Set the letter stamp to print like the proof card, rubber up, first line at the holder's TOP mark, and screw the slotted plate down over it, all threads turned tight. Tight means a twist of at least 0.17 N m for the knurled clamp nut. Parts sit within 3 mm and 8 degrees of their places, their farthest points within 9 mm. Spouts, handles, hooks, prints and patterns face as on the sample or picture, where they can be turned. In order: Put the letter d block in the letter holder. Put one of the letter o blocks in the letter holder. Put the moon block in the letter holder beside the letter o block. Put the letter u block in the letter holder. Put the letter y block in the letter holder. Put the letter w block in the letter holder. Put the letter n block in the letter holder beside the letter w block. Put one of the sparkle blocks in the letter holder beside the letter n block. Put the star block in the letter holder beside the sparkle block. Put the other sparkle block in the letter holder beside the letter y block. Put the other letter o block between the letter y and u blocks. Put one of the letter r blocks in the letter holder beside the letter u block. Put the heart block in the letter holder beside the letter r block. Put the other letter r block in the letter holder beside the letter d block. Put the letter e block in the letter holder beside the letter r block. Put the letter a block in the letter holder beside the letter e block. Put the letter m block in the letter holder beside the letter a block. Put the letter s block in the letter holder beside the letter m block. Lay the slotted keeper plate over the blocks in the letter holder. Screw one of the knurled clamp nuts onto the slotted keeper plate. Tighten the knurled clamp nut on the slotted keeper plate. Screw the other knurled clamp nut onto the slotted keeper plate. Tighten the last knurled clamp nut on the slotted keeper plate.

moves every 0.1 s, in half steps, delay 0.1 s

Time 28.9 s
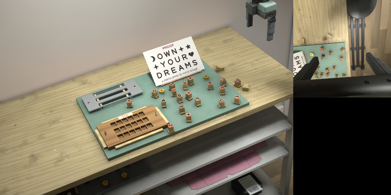C538 R580702585500600500542500409110e663623557

hold
R498510503500498500500
R496526507500496500460
R493550515500494500460
R489574521500492500460
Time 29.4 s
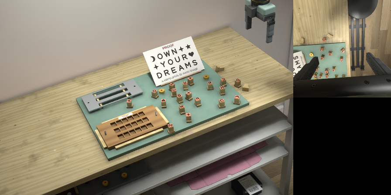C538 R579707587500600500544500410080e660623558

R485590526500490500460
R484594528500488500460
R485592531500488500500
R484592532500490500500
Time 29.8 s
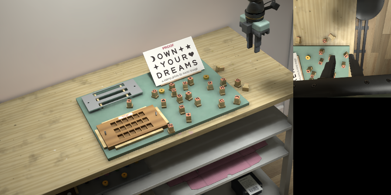C538 R575728593501600500552499414030e648626562

R484592532502490501500
R481590533502488501500
R479588536499488502500
R477588540499490502500
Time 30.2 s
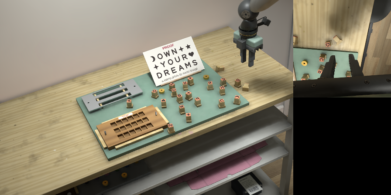C538 R571748601500600500559499419030e633632569

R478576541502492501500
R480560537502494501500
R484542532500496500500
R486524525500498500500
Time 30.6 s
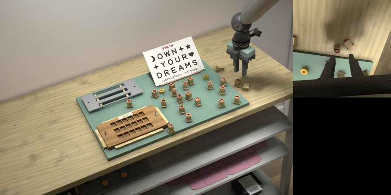C538 R567762609500600500563500422030e622640577

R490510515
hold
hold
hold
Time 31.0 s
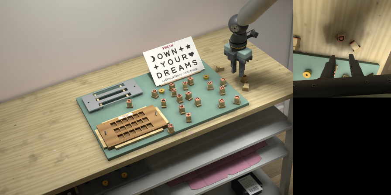C538 R565763611500600500563500422030e620641578

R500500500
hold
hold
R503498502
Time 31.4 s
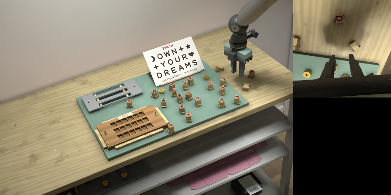C538 R565763611500600500563500422030e620641578

R513488509
R526482519500498500500
R541492532
R553506539500498500500
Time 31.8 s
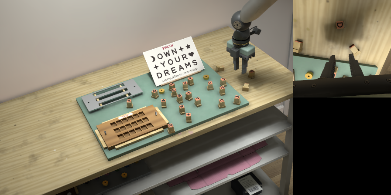C538 R571761615500600500564500423030e624639579

R545510534500496500500
R529510521
R512506510
hold
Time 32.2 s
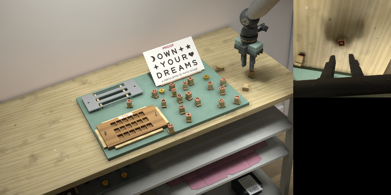C538 R578763620500600500565500424030e627638582

hold
hold
R519518515500504500500
R536532528500506500500
R526522522500506500500
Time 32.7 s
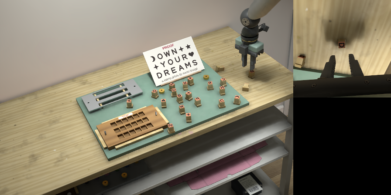C538 R580766623500600500564500423030e626640585

R507506507
R500500500
hold
R500502500
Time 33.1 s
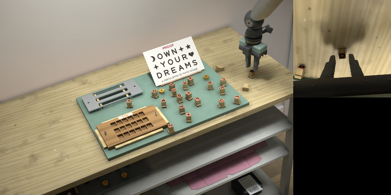C538 R583767625500600500562500422030e626640585

R500512500
R500524500
R500530500
R500528500
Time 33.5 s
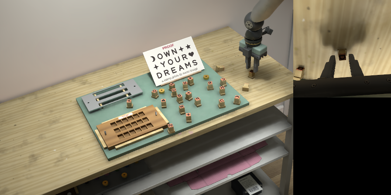C538 R583771625500600500562500422030e624642587

R501520498
R500512500
hold
hold
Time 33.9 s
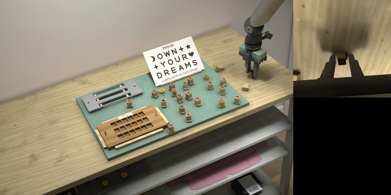C538 R583775625500600500562500422030e622643588

R500500500500500500470
hold
hold
hold
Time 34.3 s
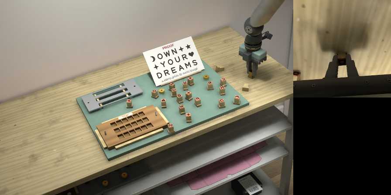C538 R583775625500600500562500422017e622643588

R501496498
R501480498
R495462497
R479444484500502500500
R460434469500504500500
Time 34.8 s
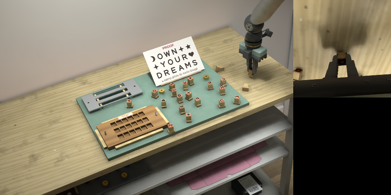C538 R582769624500600500562500421017e626640584

R440442454500506500500
R427460443500508500500
R422476437500508500500
R422484437500508500500
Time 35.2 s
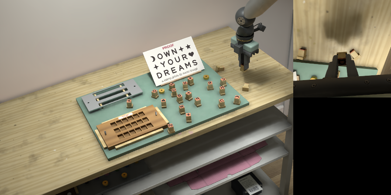C538 R568758613500600500558500418017e624638576

R419492438500510500500
R418496435500510500500
R418500435499508502500
R420502436499508502500
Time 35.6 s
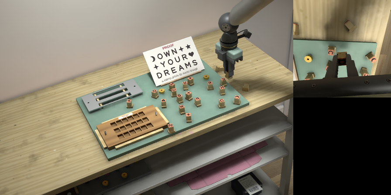C538 R548756596500600500551500414017e615642570

R420504436500508500500
R419506438500508500500
R419508438499510502500
R422508440499510502500
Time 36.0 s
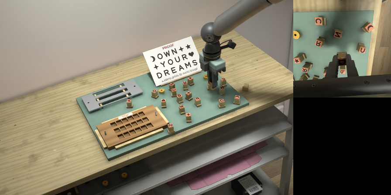C538 R533757584501600500546500411017e605650563

R432506444500506500500
R442506453500504500500
R459506468
R474504481
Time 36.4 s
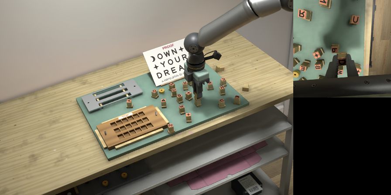C538 R519758572501600500542500409017e597658559

R488500490
R496500495
hold
hold
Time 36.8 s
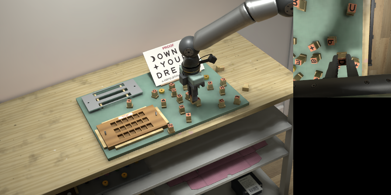C538 R516759570500600500542500409017e596659558

B501500500
B508500500
B521500500
B535500501
B547500501
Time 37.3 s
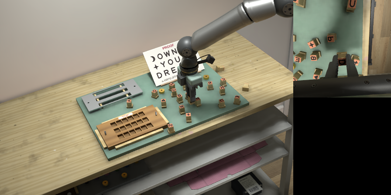C538 R509759567500600500542500409017e588659555

B555500501
B558500501
B557500501
B551500501
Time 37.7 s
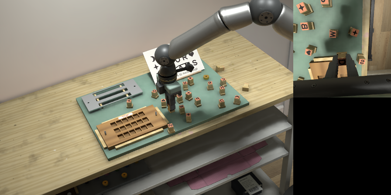C538 R489759557500600500542500409017e566659544

B542500501
B531500501
B516500500
hold
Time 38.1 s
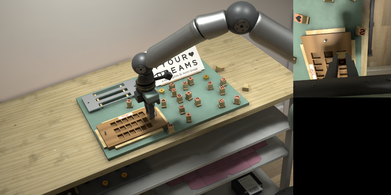C538 R472759549501600500542500409017e552659538

hold
hold
hold
hold
